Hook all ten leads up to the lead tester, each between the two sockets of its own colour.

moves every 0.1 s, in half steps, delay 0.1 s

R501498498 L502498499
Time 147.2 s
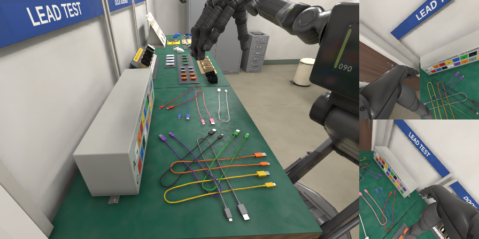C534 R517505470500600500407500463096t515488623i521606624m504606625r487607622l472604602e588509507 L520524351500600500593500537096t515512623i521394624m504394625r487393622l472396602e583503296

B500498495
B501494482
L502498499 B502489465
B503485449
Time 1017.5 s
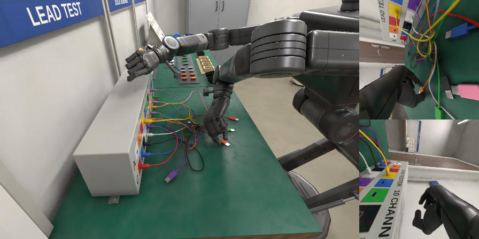C534 R454559395417542463521463410006t517531606i518562608m506543574r490540566l479539559e544547487 L533604373536581454578501563007t515469624i515437626m506456574r490460566l478461559e547525344

Lt500497500i501509499
Lt500497500
Li501507497m500500499
Lt501496499i502509497m500500497r500500497l501500497
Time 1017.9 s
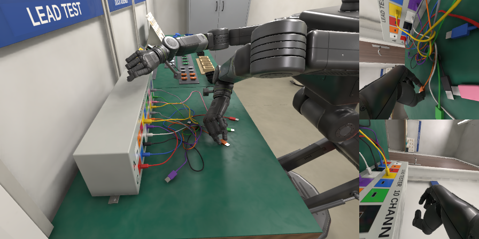C534 R454559395417542463521463410006t517531606i518562608m506543574r490540566l479539559e544547487 L533604373536581454578501563004t515467624i515439627m506456574r490460566l478461559e547525344

hold
Lt501493498i502510498m500500497r500500497
Lm500500497r500500497l500500498
Lm500500497l500500498
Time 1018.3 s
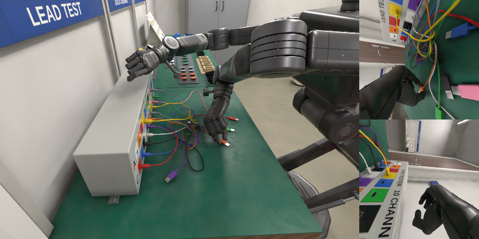C534 R454559395417542463521463410006t517531606i518562608m506543574r490540566l479539559e544547487 L533604373536581454578501563004t515467624i516440626m506456571r490460563l479461557e547525344

hold
Lm500500497r500499498l500499498
hold
hold
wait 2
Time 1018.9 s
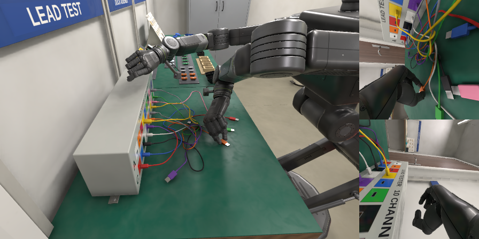C534 R454559395417542463521463410006t517531606i518562608m506543574r490540566l479539559e544547487 L533604373536581454578501563004t515467624i516440627m506456567r490459559l479460554e547524344

hold
L504492499
L504482501
L502472501t501495499i501508498r500499500
L503472503500496500500t500496499m500500501
L507480508500490500500l500500501
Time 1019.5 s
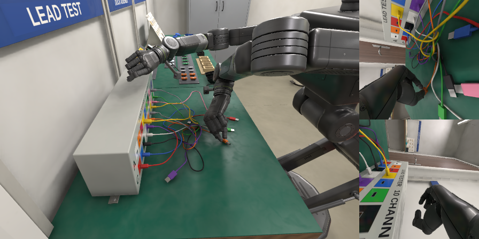C534 R454559395417542463521463410006t517531606i518562608m506543574r490540566l479539559e544546487 L533601374537581454578500563000t516462623i517448625m506456566r490459559l479460554e547523344

L508490514500482500500t500499500i500501499r500500501e499488523
L510496520500476500500t500499501i500501501m500500507r500501507l500501506e498484536
L511496524500474500500t500498501e498492534
L514496525500472500500t500497501e497508524
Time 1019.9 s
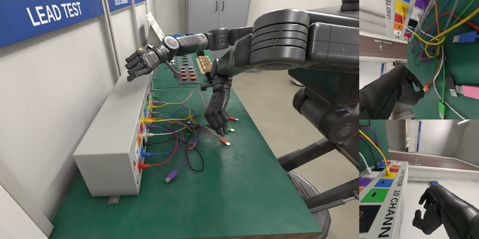C534 R454559395417542463521463410006t517531606i518562608m506543574r490540566l479539559e544546487 L535599376541581458571500571000t515462624i517448625m506456569r490459562l478460556e547520347

L514496525500472500500t500496500e498502528
L513498521500474500500t500498499i500503499e500490529
Lt500494498i501507498m500500498r500500498l501500498
L503498503500494500500t500495498i501506498m500500497r500500497
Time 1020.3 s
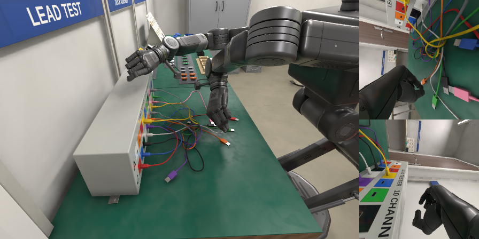C534 R454559395417542463521463410006t517531606i518562608m506543574r490540566l479539559e544546487 L537599382548581467556500583000t515461625i517449626m506456574r490459566l478461560e547520353

Lm500500497l501500497
Lm500500497r500500497
Lm500500497l500499498
L501496496500504500500r500499498
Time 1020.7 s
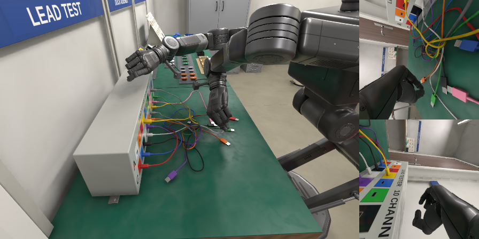C534 R454559395417542463521463410006t517531606i518562608m506543574r490540566l479539559e544546487 L538599382549581468554500584000t515461624i517449625m506456570r490459563l479461556e547519354

L497490489500512500500
L494486479500520500500t500496499i500504499
L492484475500528500500
L490482474500530500500
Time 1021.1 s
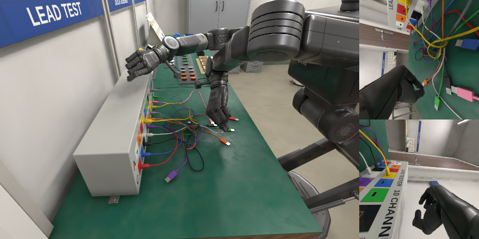C534 R454559395417542463521463410006t517531606i518562608m506543574r490540566l479539559e544546487 L536597380546581463562500579000t515461624i517449625m506456568r490459561l479460555e547518352

L490482474500530500500i501503499
L493484477500524500500
L494488481500518500500t500496498i500502499
L497492489500512500500t500497499i500501500m500500501r500500501
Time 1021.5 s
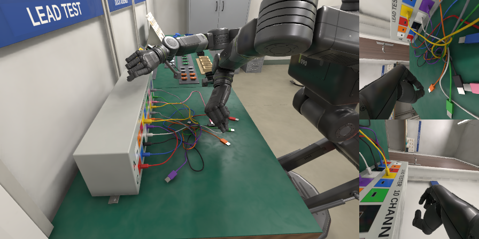C534 R454559395417542463521463410006t517531606i518562608m506543574r490540566l479539559e544546487 L534594375539581455575500566000t515461625i517450625m506456568r490459561l479460555e549513347

Lm500500502r500501501l500501501
Lt500495499
Lt501494498i501502499
Lm500500499r499499499l500500499
Lt500495498
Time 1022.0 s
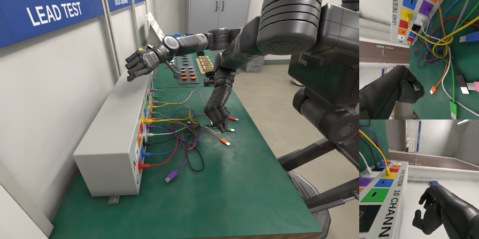C534 R454559395417542463521463410006t517531606i518562608m506543574r490540566l479539559e544547487 L533593373537581454578500563000t515461624i517450625m506456570r491460562l479461556e549512346

Lt500501500i499492502
Lt500515502i497473504m500500501l501500500
Lt499535502i498459502m500500503r500500502l501500501
Lt501542500i499453498m500500505r500501503l500500502
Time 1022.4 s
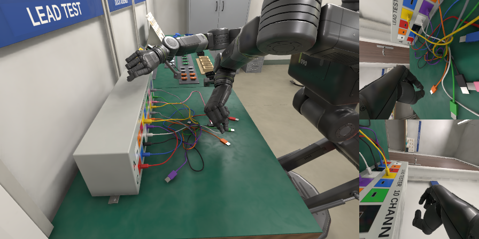C534 R454559395417542463521463410006t517531606i518562608m506543574r490540566l479539559e544546487 L533593374537581454578500563000t515465625i517443627m506456569r490459561l478460555e549512346

Lt501534497i500468496r500502504l500500504
Lt501521495i500480495r500501503l500501502
Lt500510497i500491497l500500502
hold
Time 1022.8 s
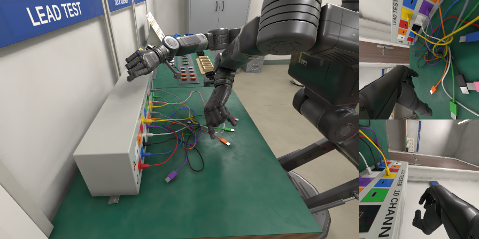C534 R454559395417542463521463410006t517531606i518562608m506543574r490540566l479539559e544546487 L533593374537581454578500563067t516509624i516398625m506456574r490460565l478461559e549512346

Lt500501500l501500501
Lt500499500
Lt500492502i500506502
L505498496502500501500t499487502i499514502
L508500491503500503500t499486500i499517497
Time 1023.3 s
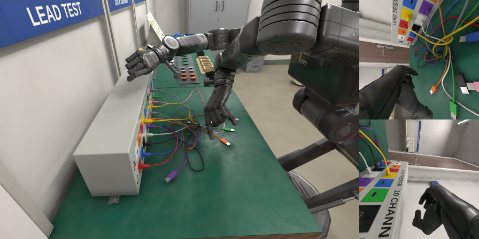C534 R454559395417542463521463410006t517531606i518562608m506543574r490540566l479539559e544546487 L533593374537581454578500563067t515509624i516398625m506456574r490460566l479461560e549512346

L511502488503500503500t500487496i500512495
L510502486503500503500t500489490i500510487
L510502491t501488484i501511486
L505502496502500501500t501491487i501511489
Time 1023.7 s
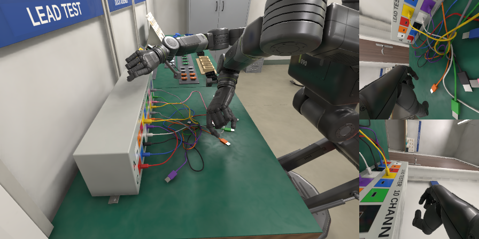C534 R454559395417542463521463410006t517531606i518562608m506543574r490540566l479539559e544547487 L535594371535583456578500563039t515490618i515418616m506456574r490460566l479461560e549512343

L502504499t501490492i501510495
L502504499t501490497i501509499
L502504499t501494499i501505500
L502502499t500498499i500503500
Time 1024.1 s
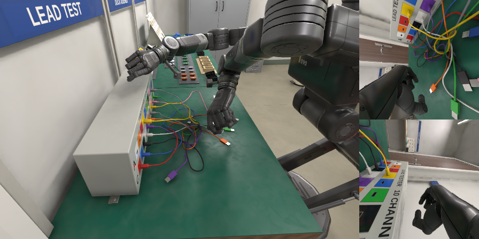C534 R454559395417542463521463410006t517531606i518562608m506543574r490540566l479539559e544547487 L535595371535583457578500563019t517478607i517431608m506456574r490460566l479461560e550512342

L502504499i500501500
L502504499t500499500
L502506499t500501500i500502499
L502506499t500495499i501506498m500500498r500500498l500500498
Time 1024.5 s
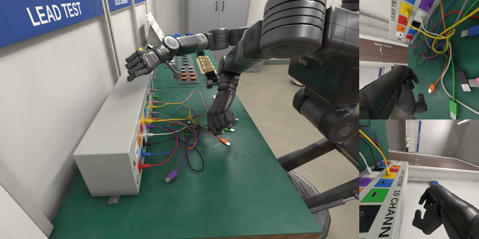C534 R454559395417542463521463410006t517531606i518562608m506543574r490540566l479539559e544547487 L535596371535583457578500563017t517476606i517432608m506456574r490460566l479461560e549513343

L502506499t500497500i500499500m500501500r500499500l500500499
L502506499t500495499i500503499m500500499r500500499
L502508499t500500501i499497501m500500501r500500501l500500501
L502508499e498502509
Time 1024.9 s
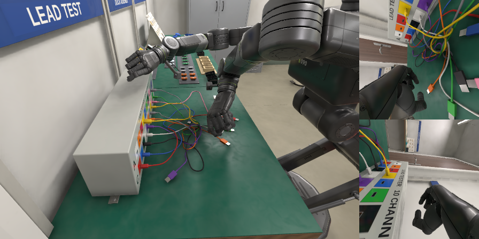C534 R454559395417542463521463410006t517531606i518562608m506543574r490540566l479539559e544546487 L535598371535583457578500563012t517472606i518435607m507456573r490460565l479461559e549514343

L502508499
L502508499i500499500
L502508501
L502508499
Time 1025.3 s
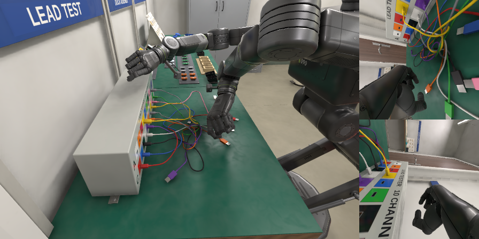C534 R454559395417542463521463410006t517531606i518562608m506543574r490540566l479539559e544546487 L535600371535583457578500563014t517474607i517432608m507456574r490460566l478461560e549514344

L500506500
L502506499
L502506499
L502506499
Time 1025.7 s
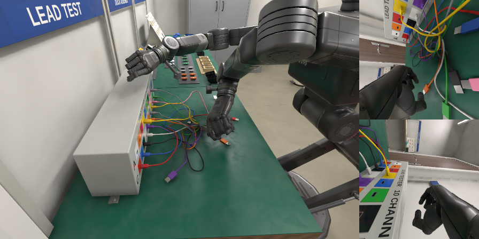C534 R454559395417542463521463410006t517531606i518562608m506543574r490540566l479539559e544546487 L535602371535583457578500563014t517474607i517432608m507456574r490460566l478461560e548516344

L502504499
L502504499
hold
hold
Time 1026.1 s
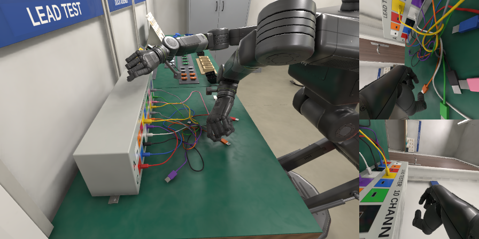C534 R454559395417542463521463410006t517531606i518562608m506543574r490540566l479539559e544546487 L535603371535583457578500563014t517474607i517432608m507456574r490460566l478461560e548517344

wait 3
L504506501
L507514502502500501500
L505518503
L502516501
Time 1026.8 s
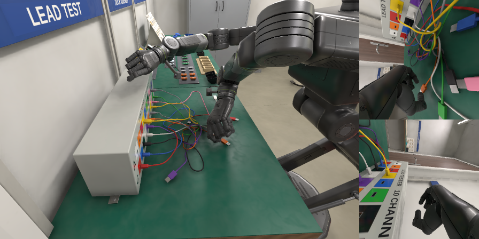C534 R454559395417542463521463410006t517531606i518562608m506543574r490540566l479539559e544546487 L536605372535583457578500563014t517474607i517432608m507456574r490460566l478461560e548518345

L502514501501500502500
L502514499
L502508499
Lt501500500
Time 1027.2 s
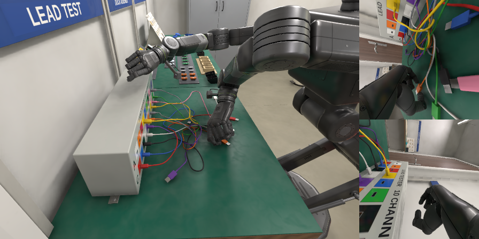C534 R454559395417542463521463410006t517531606i518562608m506543574r490540566l479539559e544546487 L536608372534584457578500563014t516474606i517432607m507456574r490460566l478461560e547520345

hold
Li500500501
Lt502501500
Lt501495500i500504501
hold
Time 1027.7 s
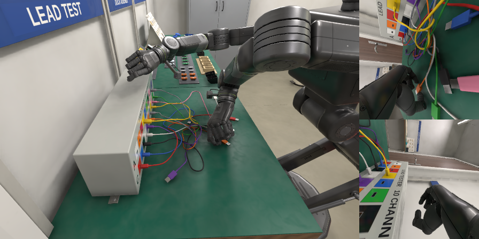C534 R454559395417542463521463410006t517531606i518562608m506543574r490540566l479539559e544547487 L536608372534584457578501563014t516474606i517433607m507456574r490460566l478461560e547520345

Li500504501
Li501505500
hold
Lt501499500
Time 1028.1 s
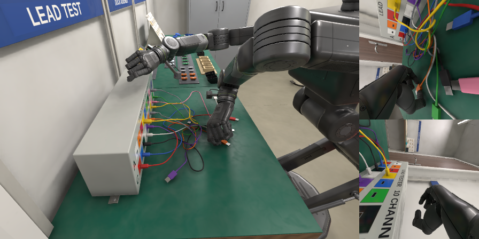C534 R454559394417542463521463410006t517531606i518562608m506543574r490540566l479539559e544547487 L535608371533584457578501563008t517469606i518435607m507456574r490460566l478461560e547520345

Lt501498501i501504501
hold
Lt500497501i500504501
Li500505500
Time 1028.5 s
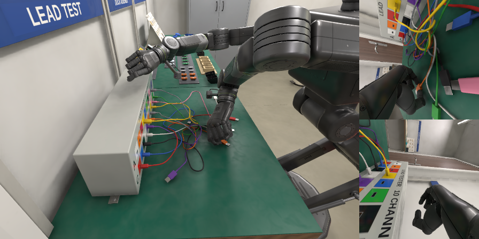C534 R454559395417542463521463410006t517531606i518562608m506543574r490540566l479539559e544547487 L535608372533584457578501563005t517467607i518438608m507456574r490460566l478461560e547520345

Lt501501499i500501499
Lt502497498i501505498m500500498r500500498l501500498
Lt502494496i501508496m500500497r500500497
Lt502493497m500500497r500500497l501500497
Lt501492497i501508497m500500497r500500497
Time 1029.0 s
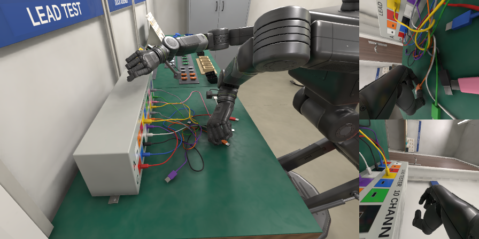C534 R454559395417542463521463410006t517531606i518562608m506543574r490540566l479539559e544547487 L535608372534584457578501563004t517466605i518439607m507456573r490460565l479461559e547520345

Lm500500497r500500497l501500497
Lm500500497r500500497
Lm500500497r500500497l500500498
Lm500500497r500499497l500500498
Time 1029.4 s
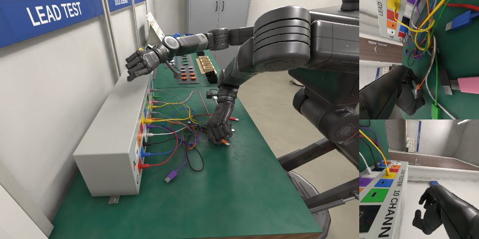C534 R454559395417542463521463410006t517531606i518562608m506543574r490540566l479539559e544547487 L535608372534584458578501563004t517466605i518439607m507456568r490460561l479461555e547520345

hold
Li502509497m500500497r500499498l500499498
hold
L504502501
L504498501i501509497m500499499r500499499l500499499
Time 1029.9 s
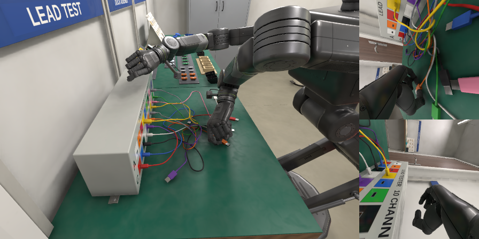C534 R454559395417542463521463410006t517531606i518562608m506543574r490540566l479539559e544547487 L535608372534584457578501563004t517466606i518439607m507456564r490459557l479460552e547520345

L504492501
L504486501
L502480499t501493497i501507497r499499499l500499500
L502478499t501496498i501504498
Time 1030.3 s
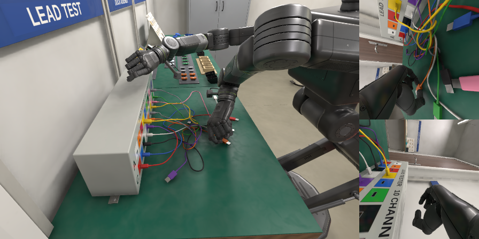C534 R454559395417542463521463410006t517531606i518562608m506543574r490540566l479539559e544547487 L536606372534584458578500563004t517466606i518439608m507455563r490458556l478459551e548519345

L502478499t501497498r499499499
L502480499r500499500
L502484499
L502490499
